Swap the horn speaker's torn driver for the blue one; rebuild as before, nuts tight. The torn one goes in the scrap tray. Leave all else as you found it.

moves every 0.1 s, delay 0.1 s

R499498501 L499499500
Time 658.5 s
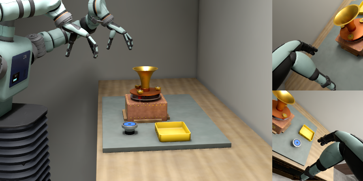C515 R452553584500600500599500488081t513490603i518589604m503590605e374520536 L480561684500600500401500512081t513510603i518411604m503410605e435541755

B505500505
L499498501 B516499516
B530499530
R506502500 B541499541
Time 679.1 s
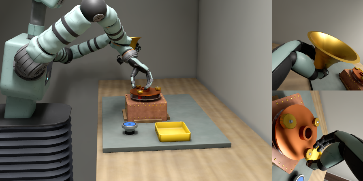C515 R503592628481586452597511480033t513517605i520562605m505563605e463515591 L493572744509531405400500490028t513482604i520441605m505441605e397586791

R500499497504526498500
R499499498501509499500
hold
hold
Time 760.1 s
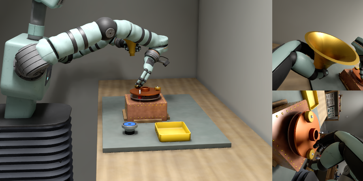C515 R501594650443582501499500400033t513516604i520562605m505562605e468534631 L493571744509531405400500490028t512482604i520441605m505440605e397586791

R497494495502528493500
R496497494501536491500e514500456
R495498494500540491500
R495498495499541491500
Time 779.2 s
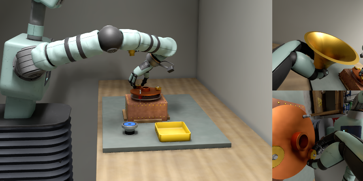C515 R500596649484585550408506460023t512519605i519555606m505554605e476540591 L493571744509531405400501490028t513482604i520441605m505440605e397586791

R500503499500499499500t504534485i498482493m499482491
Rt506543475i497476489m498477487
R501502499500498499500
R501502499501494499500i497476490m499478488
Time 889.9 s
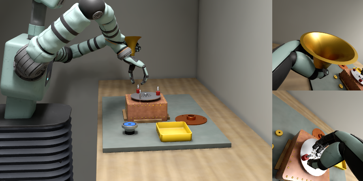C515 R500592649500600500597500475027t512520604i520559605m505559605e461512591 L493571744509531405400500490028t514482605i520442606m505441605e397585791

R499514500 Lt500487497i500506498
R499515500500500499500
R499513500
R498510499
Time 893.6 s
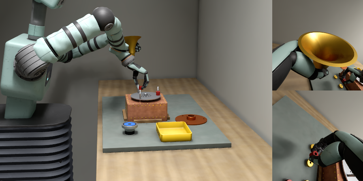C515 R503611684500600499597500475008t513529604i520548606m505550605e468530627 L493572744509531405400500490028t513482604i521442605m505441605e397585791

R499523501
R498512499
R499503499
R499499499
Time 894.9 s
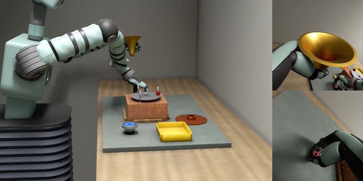C515 R503623686500600500597500474009t512528604i520548606m505550605e470537630 L493571744509531405400500490028t513482604i521442605m505441605e397585791

R499498499500500500500t500499500i499502500m500502500
Rt500498500i499503500m500503500
Rt500494500i500507500m500506500
Rt500492500i500510499m500508500
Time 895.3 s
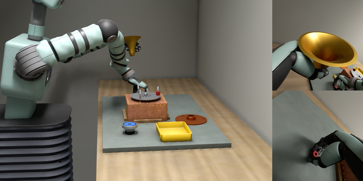C515 R503623686500600500597500475014t512526604i519551606m505553605e470537630 L493572744509531405400500490028t513482604i521442605m505441605e397585791

Rt500495500i500507499m500505500
hold
hold
R499491499
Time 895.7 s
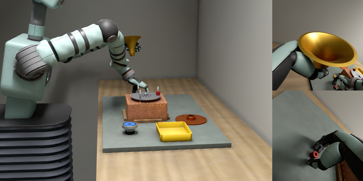C515 R503623686500600500597500475027t512520604i520559605m505559605e470537630 L493571744509531405400500490028t513482604i521442605m505441605e397585791

R499483498
R500476496 Lt502487497i498506498
R501471492
R504465484
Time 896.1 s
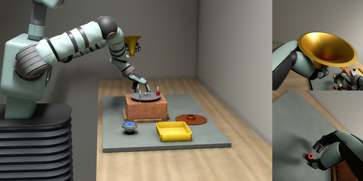C515 R504615685500600500597500475027t512520604i520559605m505559605e468530627 L493571744509531405400500490028t513482604i520442605m505441605e397585791

R507461476
R511461467
R513463459
R514466454
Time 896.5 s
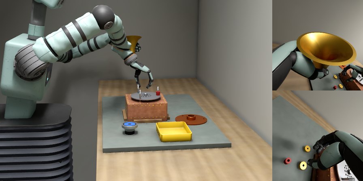C515 R508599673500600500597500475027t512520604i520559605m505559605e466519612 L493571744509531405400500490028t514482604i519442605m505441605e397585791

R515471453
R516477452
R515484453
R513492460
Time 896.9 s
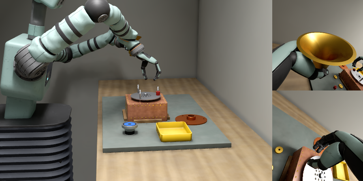C515 R516588653500600500597500475027t512520604i520559605m505559605e463514593 L493571744509531405400500490028t514482604i519442605m505441605e397585791

R510500468
R506509478
R503513487500501500500
R501508494 Lt500487497i500506499
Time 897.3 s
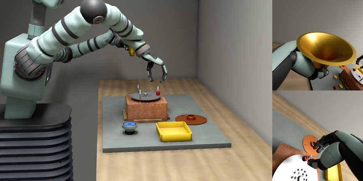C515 R520590640500600500597500475027t512520604i520559605m505559605e463516586 L493571744509531405400500490028t514482604i519442605m505441605e397585791

hold
hold
hold
R499507499
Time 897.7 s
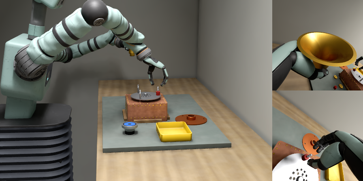C515 R520592640500600500597500474027t512520604i520559605m505559605e463517586 L493571744509531405400500490028t513481604i520442605m505441605e397585791

R500515499
R500517499
R499515499500499500500
R499511499
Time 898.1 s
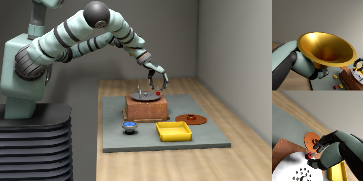C515 R521598640500600500597500474027t512520604i520559605m505559605e466520587 L493572744509531405400500490028t513481604i520442605m505441605e397585791

R499507499t500503500i500498500m500498500
R499503499t500505500i500496500m500496500
Rm500496500
Rt500504500i500496500m500496500
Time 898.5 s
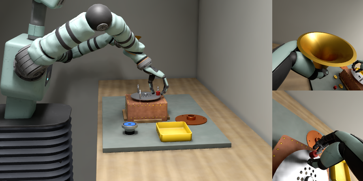C515 R521601640500600500597500475021t512523604i520557605m505557605e467521587 L493571744509531405400500490028t513481604i520442605m505441605e397585791

Rt500504500i500496500m500496500
Ri500496500m500496500
Rt500504500i500496500m500496500
Rt500504500i500496500m500495500
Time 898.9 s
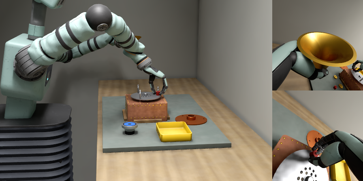C515 R521601640500600500597500475013t512527604i520552605m505552605e467521587 L493571744509531405400500490028t513481604i520442605m505441605e397585791

Rt500499500i500496500m500495500
Rt500502499i500500499m500500499
Rt501507498i500499499m500499498
Rt501511497i499498499m500497498
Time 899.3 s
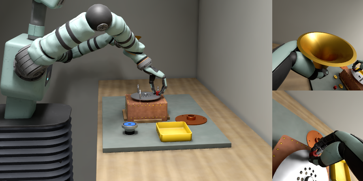C515 R521601640500600500597500475011t512527604i520551605m505550605e467521587 L493571744509531405400500490028t513481604i520442605m505441605e397585791

Rt501509497i499497499
Ri499496499
Ri500495499
Rm500495498
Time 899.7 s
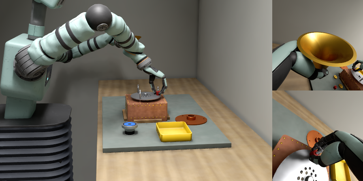C515 R521601640500600500597500475009t513530604i520551605m505550605e467521587 L493571744509531405400500490028t513481604i520442605m505441605e397585791

Rt501508498
R499497499
R499493499t501509497
R499488499
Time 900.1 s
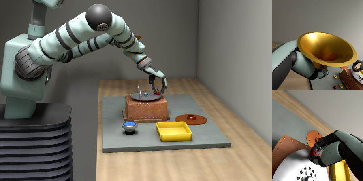C515 R521601640500600500597500475008t513529604i520550605m506550605e467521587 L493571744509531405400500490028t513481604i520442605m505441605e397585791

R499485499 Li499506499m501507497
R499484499
R499484499
R499484499
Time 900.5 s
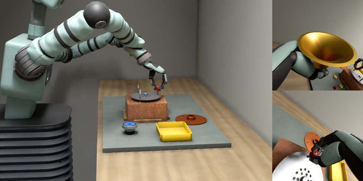C515 R521595640500600500597500475008t513529604i520550605m506550605e464518586 L493571744509531405400500490028t513481604i520442605m506441605e397585791

R498483501
R498483505
R498486515
R498493528
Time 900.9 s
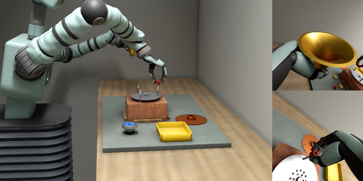C515 R521588642500600500597500475008t513530604i520550605m506550605e463515588 L493571744509531405400500490028t513481604i520442605m506441605e397585791

R498505539
R498515547
R498523550
R497529549
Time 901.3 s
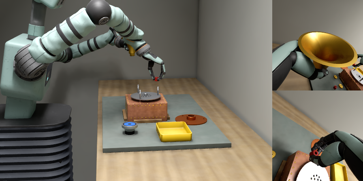C515 R520592661500600499597500475008t513530604i520550605m506550605e468520606 L493572744509531405400500490028t513481604i520442605m506441605e397585791

R497533547
R497536543
R497537534
R498534525i498495498
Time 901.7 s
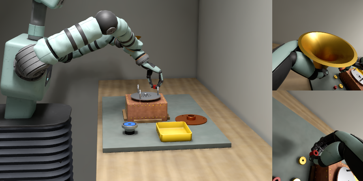C515 R519608681499600499597501474008t513530604i520550605m506550605e470533625 L493572744509531405400500490028t513481604i520442605m506441605e397585791

R499528513
R499521504
R499511500
hold
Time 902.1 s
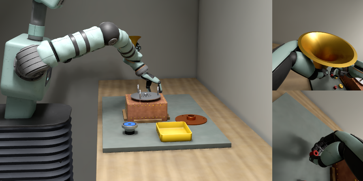C515 R518620687500600500597500475008t513529604i519550605m506550605e471541630 L493571744509531405400500490028t513481604i520442605m506441605e397585791

hold
R499498499
R499499499
R499503499
R499506499
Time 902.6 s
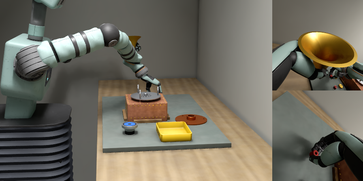C515 R518620687500600500597500475008t513529604i519550605m506550605e471541630 L493571744509531405400500490028t513481604i520442605m506441605e397585791

R499506499
R499504499t501507499i500496499m499497499
R499502498t500502500i500499500m500499500
Rt500499500i500501500m500501500
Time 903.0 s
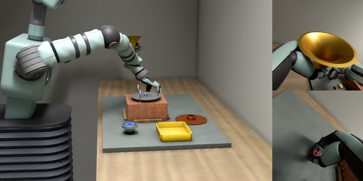C515 R518623687500600500597500475009t513529604i520551605m505550605e471543631 L493571744509531405400500490028t513481604i520442605m506441605e397585791

Ri499501500m501502500
Rt500498500i500502500m500502500
Rt500498500i500503500m500503500
Rt500494500i500506500m500507500
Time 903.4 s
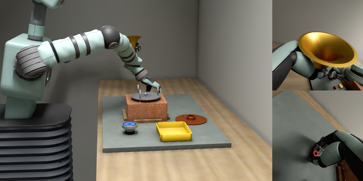C515 R518624687500600500597500475013t513527604i520553605m506552605e471543631 L493571744509531405400500490028t513481604i520442605m506441605e397585791

Rt500494500i500506500m500507500
Rt500495500
Rt500497500 Lt502487497
Rt500498500
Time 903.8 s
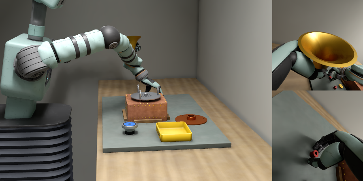C515 R518624687500600500597500475025t513521604i520559605m506559605e471543631 L493571744509531405400500490028t513481604i520442605m506441605e397585791

R499497499t500500501i500499500m500499500
R499490499t500501500
R498483499t500501500
R498476497500501500500
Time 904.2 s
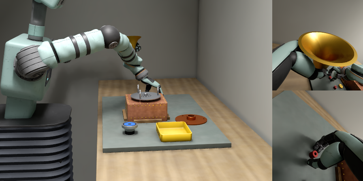C515 R519621687500600500597500475025t512521605i520558605m506558605e471541630 L493572744509531405400500490028t513481604i520442605m506441605e397585791

R498470495500502500500
R496464488500503500500
R494459480500504500500
R492458469500504500500
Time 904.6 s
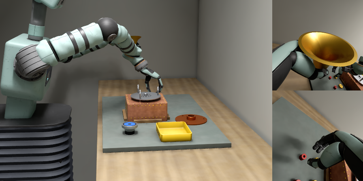C515 R518608683500600500596500471024t513521605i520558605m506558605e469530625 L493572744509531405400500490028t513481604i520442605m506441605e397585791

R490460460500504500500
R488467453500504500500
R487474449499505501500
R487482447499505501500
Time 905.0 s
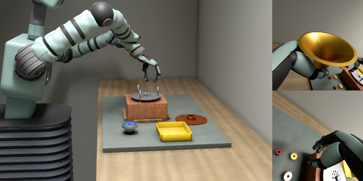C515 R514592666501600501594499466024t513521605i520558605m506558605e465516607 L493571744509531405400501490028t513481604i520442605m506441605e397585791

R487488448500504500500
R488495454500504501500
R490501462499503501500
R493507473499503500500
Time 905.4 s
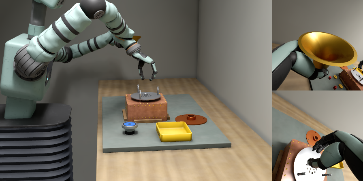C515 R509588645500600501592500460024t513521605i520558605m506558605e460511590 L493571744509531405400501490028t513481604i520442605m506441605e397585791

R495510483
R497507491
hold
hold
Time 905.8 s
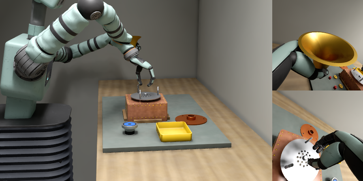C515 R508592639501600500591499458024t513521605i520558605m506558605e460512587 L493572744509531405400500490028t513481604i520442605m506441605e397585791

hold
R499507499
R500515499
R500517498500501501500
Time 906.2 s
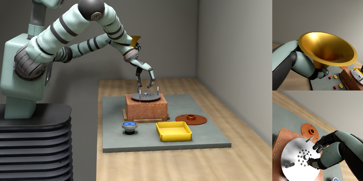C515 R508594639500600500591500458024t513521605i520558605m506558605e461513588 L493571744509531405400500490028t513481604i520442605m506441605e397585791

R500516498
R499512499500500500500
R499507499t500503500i500498500m500498500
R499503498t500505500i500496500m500495500
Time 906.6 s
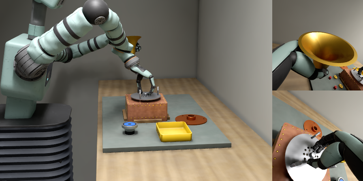C515 R508601639500600500591500458024t513522605i520557605m506558605e464517589 L493571744509531405400500490028t513481604i520442605m506441605e397585791

Ri500495500
Rt500505500i500495500m500495500
R499499499t500505500i500495500m500495500
Rt500505500i500495500m500495500
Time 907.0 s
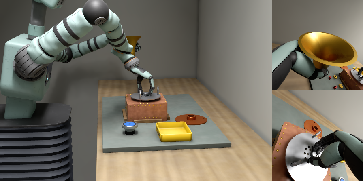C515 R508602639500600500591500458013t513526605i520552605m506552605e464517589 L493571744509531405400500490028t513481604i520442605m506441605e397585791

Rt500505500i500495500m500495500 Li500505499m499507498
Rt500505500i500500499m499500500
Rt500503499i500498499m500499499
Rt501506498i499496499m500497499
Rt501507497i499495499m500495498
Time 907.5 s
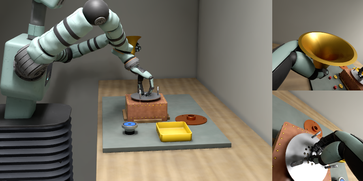C515 R508602639500600500591500458007t513530605i520550606m506550606e464517589 L493571744509531405400500490028t513481604i520442605m505441605e397585791

Ri499495499
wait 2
R499494499
R499488499
R499485499
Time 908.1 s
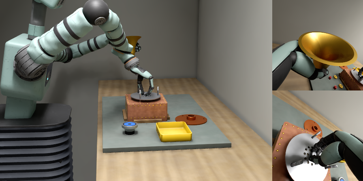C515 R508600639500600500591500458007t513529604i520549606m506549605e463516589 L493572744509531405400500490028t513481604i520442605m505441605e397585791

R498484499
R498484499
R499484499
R500484499
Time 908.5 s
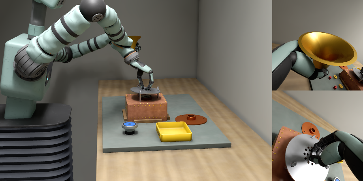C515 R508594639500600500591500458007t513530604i520549606m506549605e461513588 L493571744509531405400500490028t513481604i520442605m505441605e397585791

R501483500
R509482503
R518482508
R530487514
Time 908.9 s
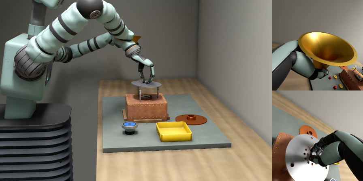C515 R511587640500600500591500458007t513530604i520549606m505549605e460511589 L493571744509531405400501490028t513481604i520442605m505441605e397585791

R541493518
R548501521
R550509522
R547519521
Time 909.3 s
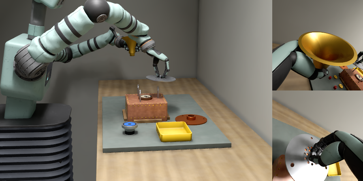C515 R530586649499600499591501458007t513530604i520549606m505549605e468520603 L493572744509531405400500490028t513481604i520442605m505441605e397585791

R542529518
R533540514
R523547510
R513545505
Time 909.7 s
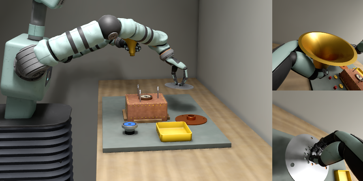C515 R547601657499600499591501458007t513530604i520549606m505549605e475539616 L493572744509531405400500490028t513481604i520442605m505441605e397585791

R505540502
R501532500
R499522499
R498511498t499507498i499495498m500497499
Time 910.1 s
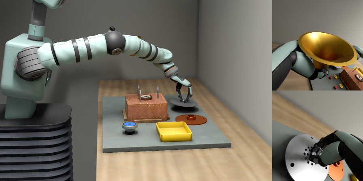C515 R550617659499600500591500458007t513530604i520549606m505549605e477549619 L493571744509531405400500490028t513481604i520442605m505441605e396585791

hold
R499498499
hold
R498498499
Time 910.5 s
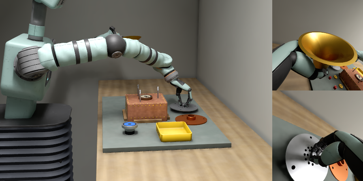C515 R550620659500600500591500458007t512529604i520548605m506549605e477550619 L493571744509531405400500490028t513481604i520442605m505441605e396585791

hold
R498502499
R498506499t502507498
R499506498
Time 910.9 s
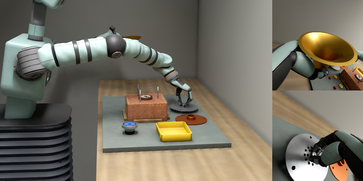C515 R550621659500600500591500458007t511529604i520548605m506549605e477551619 L493571744509531405400500490028t513481604i520442605m505441605e397585791

R499504498t501505499i500497499m500498499
Rt500502500i500499500m500499500
R498499499t499500500i500501500m500501500
Rt499499500m500502500
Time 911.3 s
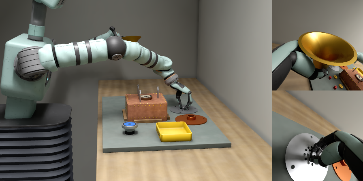C515 R550623659500600500591500458008t512529605i520549605m506549605e477552620 L493571744509531405400500490028t513481604i520442605m505441605e397585791

Rt500498500i500502500m500502500
Rt500497500i500503500m500503500
Rt500494500i500506500m500506500
R499499498500499500500t501492500i500507500m500507500
Rt501492499m500505500
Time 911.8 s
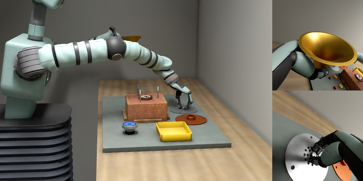C515 R550623659500600500591500458017t512525605i520554605m506554605e477552619 L493572744509531405400500490028t513481604i520442605m505441605e397585791

Rt501493499
hold
R498497499t500498500i500503500m500503500
R498491499t500495501i500510500m500510500
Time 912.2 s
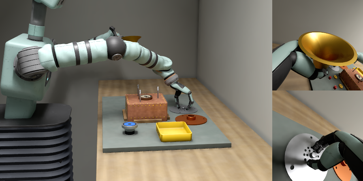C515 R550623659500600500591500459028t513518604i520557605m506558605e477552619 L493571744509531405400500490028t513481604i520442605m505441605e397585791

R499483499t500490501i500514500m500514500
R497476498t500485501i500517500m500516500
R494470497t500486500i500514500m500514500
R488463493
